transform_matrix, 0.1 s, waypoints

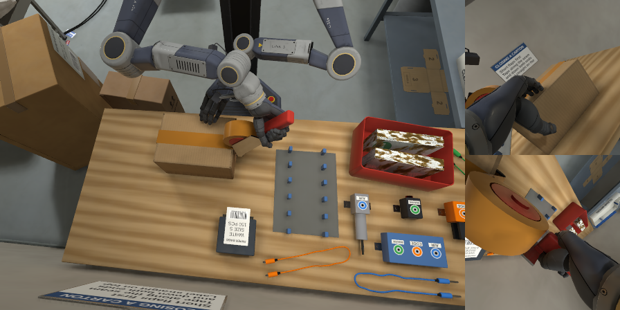R 567 122 260, 91 24 -33, -40 60 -69, 0, tips 34 66 106, 20 42 79, 6 33 75, -8 27 72, -18 26 72. L 392 -78 136, 45 -25 -86, -75 41 -52, 82, tips 15 2 124, 21 -95 125, 4 -96 125, -12 -96 122, -27 -95 107. Base. Camera 813 62 926, -32 -7 -94, -6 100 -5
right matrix: -0.031 -0.403 0.914 0.567 -0.763 0.601 0.239 0.122 -0.646 -0.690 -0.326 0.260; gripper: 0.000; thumb: 0.034 0.066 0.106; index: 0.020 0.042 0.079; middle: 0.006 0.033 0.075; ring: -0.008 0.027 0.072; little: -0.018 0.026 0.072
left matrix: -0.479 -0.752 0.453 0.392 -0.878 0.408 -0.251 -0.078 0.004 -0.518 -0.855 0.136; gripper: 0.082; thumb: 0.015 0.002 0.124; index: 0.021 -0.095 0.125; middle: 0.004 -0.096 0.125; ring: -0.012 -0.096 0.122; little: -0.027 -0.095 0.107
base: 0.000 0.000 0.000

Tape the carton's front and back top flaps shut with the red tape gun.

right matrix: -0.030 -0.407 0.913 0.567 -0.769 0.593 0.239 0.116 -0.638 -0.695 -0.331 0.262; thumb: 0.033 0.078 0.096; index: 0.020 0.038 0.073; middle: 0.005 0.034 0.070; ring: -0.008 0.028 0.068; little: -0.017 0.026 0.069
left matrix: -0.474 -0.766 0.433 0.393 -0.880 0.411 -0.236 -0.077 0.003 -0.494 -0.870 0.131; gripper: 0.068; index: 0.021 -0.093 0.126; middle: 0.003 -0.086 0.125; little: -0.028 -0.095 0.106
